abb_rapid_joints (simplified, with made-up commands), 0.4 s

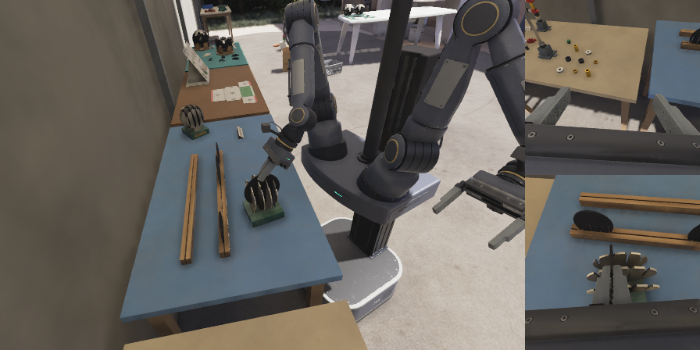R joints -48 28 -7 125 99 -42 114, 429 -37 177, 65 -9 -75, -14 -99 0, 2. L joints 59 -16 -42 131 54 74 35, 190 430 246, 88 -6 -47, -13 -98 -12, 110. Torso joints 483. Base. Camera 717 562 694, -35 -71 -61, -87 49 -7
T_ROB_R: MoveAbsJ [-48.0,28.0,-6.6,124.6,99.2,-41.7,113.6], v10, fine, tool0;
T_ROB_R: g_MoveTo 1.9;
T_ROB_L: MoveAbsJ [58.9,-16.3,-41.8,131.5,54.4,74.4,34.5], v10, fine, tool0;
T_ROB_L: g_MoveTo 110.0;
Set_torso [483.1];
Set_base [0.0,0.0,0.0];

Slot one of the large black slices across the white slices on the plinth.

T_ROB_R: MoveAbsJ [-48.0,28.1,-6.6,124.7,99.1,-41.6,113.7], v10, fine, tool0;
T_ROB_R: g_MoveTo 16.9;
Set_base [-0.1,0.0,0.0];
